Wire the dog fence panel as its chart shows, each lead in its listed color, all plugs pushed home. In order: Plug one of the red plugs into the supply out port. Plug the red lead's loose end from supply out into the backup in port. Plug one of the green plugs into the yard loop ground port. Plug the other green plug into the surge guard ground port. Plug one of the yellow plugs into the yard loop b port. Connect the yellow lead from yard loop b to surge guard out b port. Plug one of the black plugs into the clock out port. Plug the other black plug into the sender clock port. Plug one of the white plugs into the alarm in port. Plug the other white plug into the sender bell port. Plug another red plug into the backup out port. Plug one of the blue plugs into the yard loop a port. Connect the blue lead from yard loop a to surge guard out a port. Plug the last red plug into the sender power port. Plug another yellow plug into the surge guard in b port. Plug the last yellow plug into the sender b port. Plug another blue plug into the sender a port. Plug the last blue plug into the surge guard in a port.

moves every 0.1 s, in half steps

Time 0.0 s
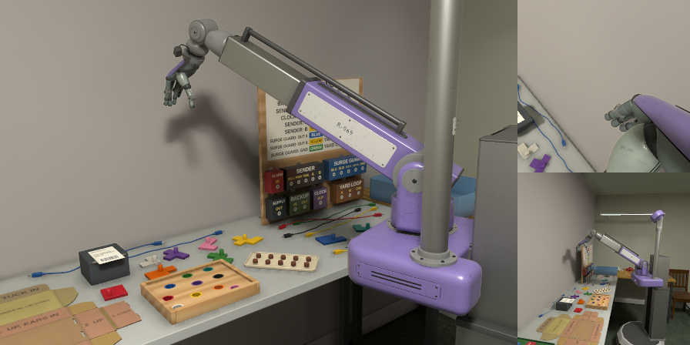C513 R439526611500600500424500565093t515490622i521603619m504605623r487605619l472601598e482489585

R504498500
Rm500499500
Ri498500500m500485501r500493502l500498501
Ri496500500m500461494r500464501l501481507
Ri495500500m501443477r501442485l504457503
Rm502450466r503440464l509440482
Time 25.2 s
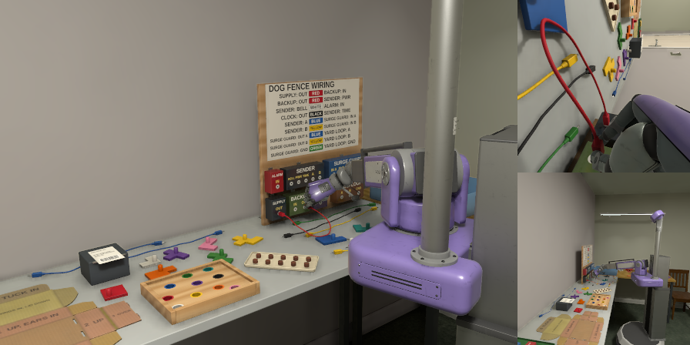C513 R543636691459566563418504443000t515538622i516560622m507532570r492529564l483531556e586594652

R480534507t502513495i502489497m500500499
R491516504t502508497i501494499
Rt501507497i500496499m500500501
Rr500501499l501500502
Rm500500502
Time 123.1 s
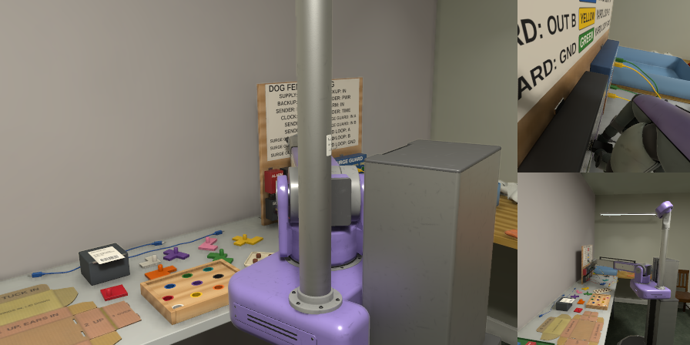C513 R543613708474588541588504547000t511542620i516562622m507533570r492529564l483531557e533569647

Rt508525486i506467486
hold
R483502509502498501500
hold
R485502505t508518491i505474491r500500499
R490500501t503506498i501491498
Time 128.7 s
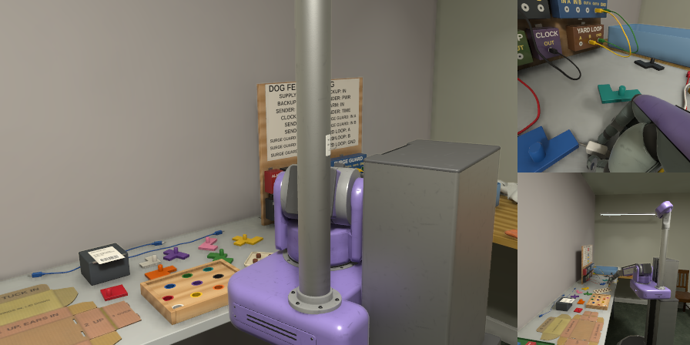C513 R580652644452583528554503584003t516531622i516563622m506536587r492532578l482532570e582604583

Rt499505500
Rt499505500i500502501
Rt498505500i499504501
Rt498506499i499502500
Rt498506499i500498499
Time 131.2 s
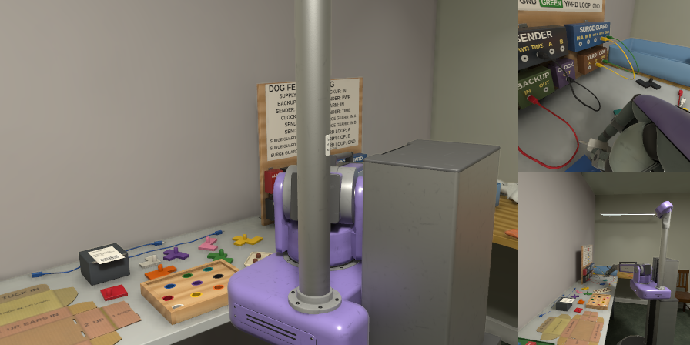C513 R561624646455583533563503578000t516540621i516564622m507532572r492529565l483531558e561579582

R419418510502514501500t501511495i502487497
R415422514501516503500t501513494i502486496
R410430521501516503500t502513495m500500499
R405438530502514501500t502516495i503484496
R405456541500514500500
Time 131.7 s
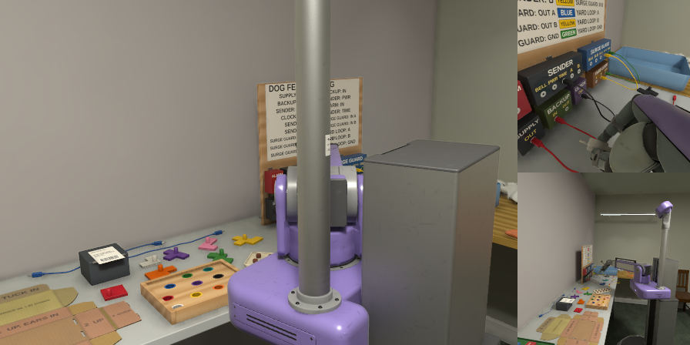C513 R540605650460583539572503569000t516541622i516563622m507532570r492529565l483531557e540565584

R408474557499514502500
R422502572501516503500
R439524582502514501500t502517492i501485496
R459540585502512501500
R476544579500510500500t503516493i501488497
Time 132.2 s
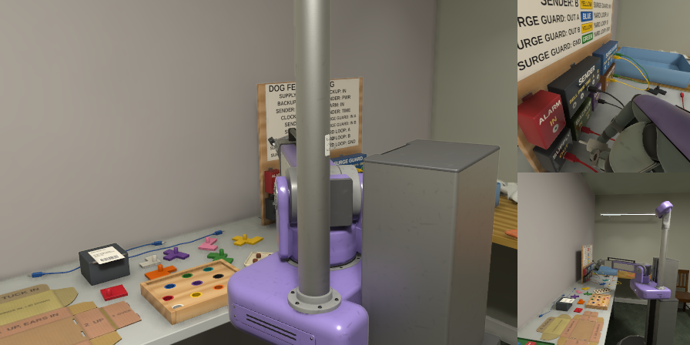C513 R522606668464583543580504560000t516539622i516562622m507533570r492529565l483531557e522566603

R491540562500508500500t503517492i502486496
R497530545
R500516523t502517493
Rt500510496i501489497r500500498
Rt500506498i501494499
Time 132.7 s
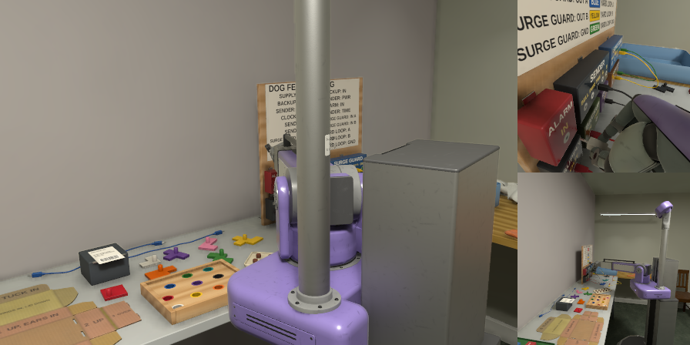C513 R521613679466583544582504557000t517540622i516563622m507533570r492529564l483531557e519571613

Rm500500501r500501499
Ri501493499m500500502l501500502
hold
hold
R501498498
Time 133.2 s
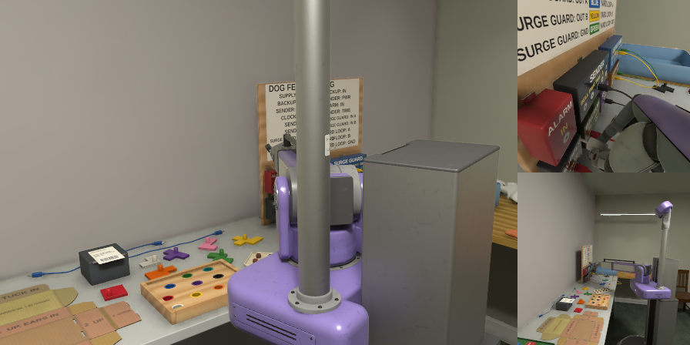C513 R521613679466583544582504557000t517540622i516563622m507532572r492529565l483531558e520571613

hold
hold
R501498498
R499498502
R495498504500498500500
R490500508498494499500
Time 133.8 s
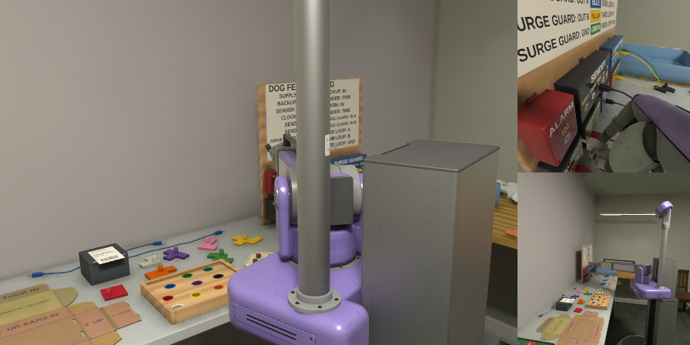C513 R521613679465583544582504558000t517540622i516563622m507532572r492529565l483531558e519571613

R489500510498494499500
R490500508498494499500
R492498509
R492498509
R492498509
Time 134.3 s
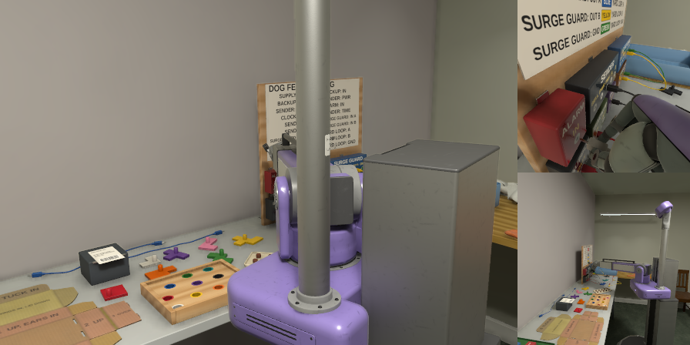C513 R518613682464584542580504560000t517540622i516563622m507532572r492529565l483531558e519571616

R491498507500502500500
R491498507500506500500
R494498506
hold
hold
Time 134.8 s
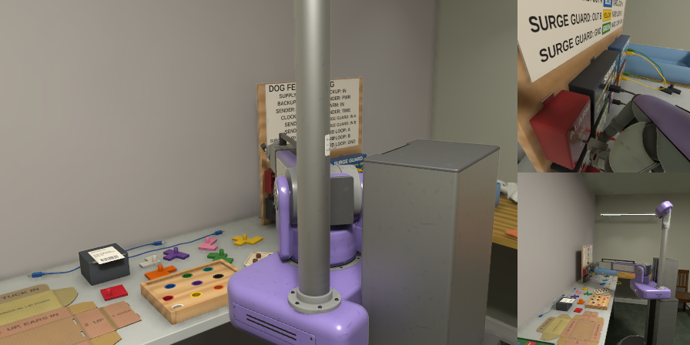C513 R517613683466584543581504558000t517540622i516563622m507532572r492529565l483531558e516571618

Rt500509497i501492498
Rt500507498i501494499
Rt500509497i501491498m500500501r499500499
R500498500500502500500t501513495i502486497
R499498502t501514494i502485496m500500499r499500498l501500500
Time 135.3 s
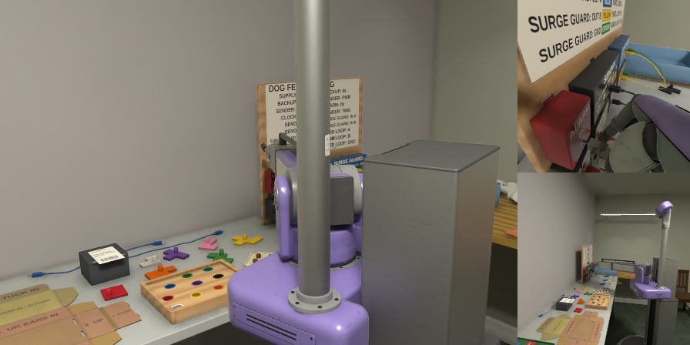C513 R517613683466584543582504558000t516540622i516563622m507533572r492529565l483531558e516571618

R496498502500504500500t502515494i503484496
R495498504t502518492i503481494m500500498r500500498
R492498505500506500500t503521490i504478493
R489498507500508500500t503524488i504475491
R484500507502510501500t504527486i504472490
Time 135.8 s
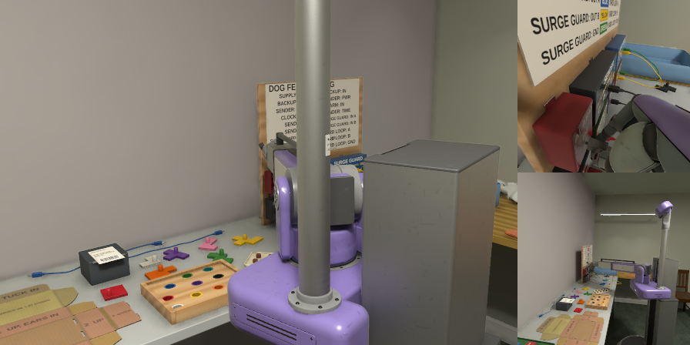C513 R516613685468584544585504553000t515541622i520563623m507533571r492529565l483531557e514571620

R481500508502508501500t504529484i503468487
R481500508500508500500t507529484i502466485
R480500509500508500500i504467486
R478502510t509528484
R478504510500502500500
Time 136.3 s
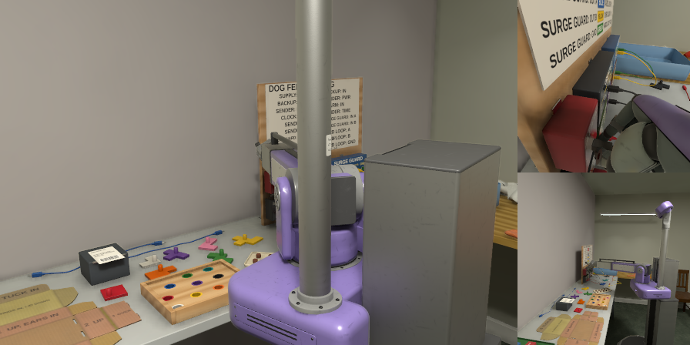C513 R514613686471584547588504547000t512544621i515565623m507533571r492529565l483531557e509571622

R480504509t511526486i506466487
Rt508528484
hold
hold
R492502502t505514493i503481495r500500499l500501500
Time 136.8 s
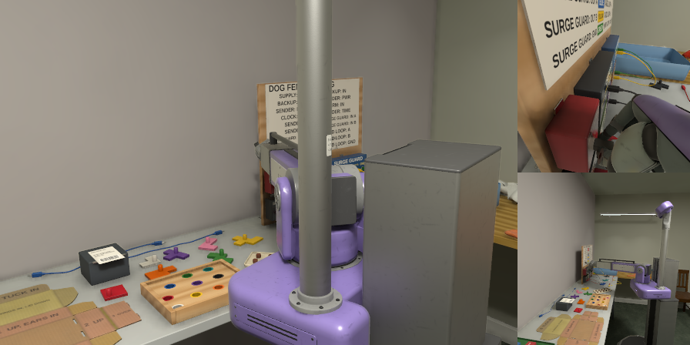C513 R514613686472584547588504547000t510545620i515566623m507533571r492529564l483531557e508571623

R497502498t501500500i500499500r500500499l499500500
R499502497t501499500i499500500r499500500l500499500
Ri500499500r500500501l501500500
R499500497t500499500i500499500r500500501l501500500
R500496496t500498500i500499500r501500500
